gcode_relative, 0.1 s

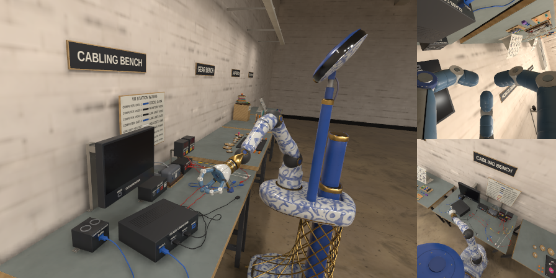R 403 656 255, 46 79 -41, -43 60 67, 23, tips 0 -20 133, 17 10 133, -17 10 132. Base. Camera 106 1548 702, 29 -92 -24, -95 -32 6

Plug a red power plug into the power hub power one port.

G91 G1 X14.2 Y-13.2 Z-8.9 A-3.4 B0.9 C3.9 S23.7
